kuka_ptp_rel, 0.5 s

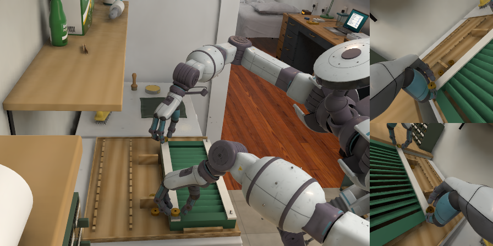R joints 144 58 -102 113 89 -50 16, 744 -168 86, 4 3 -100, 75 66 5, 30, tips 22 33 153, 33 83 155, 9 83 154. L joints 135 65 -90 118 70 -65 44, 740 242 85, 4 -1 -100, -97 25 -4, 26, tips 22 -36 152, 34 -82 154, 8 -83 154. Torso joints 271. Base. Camera 873 1059 825, -14 -87 -48, -99 12 7

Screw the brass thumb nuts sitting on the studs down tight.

R: PTP_REL {A1 -8.13, A2 -4.13, A3 9.62, A4 -13.42, A5 29.26, A6 -13.06, A7 -53.75}
R: GRIP(30.3)
L: PTP_REL {A1 2.17, A2 -8.03, A3 -1.64, A4 1.67, A5 -9.44, A6 -25.00, A7 39.55}
L: GRIP(29.0)
L: SET_thumb({thumb_x -0.5, thumb_y 1.0, thumb_z 0.0})
L: SET_index({index_x 0.0, index_y -1.0, index_z 0.1})
L: SET_middle({middle_x 1.0, middle_y -1.2, middle_z 0.0})
SET_torso({t1 -5.1})
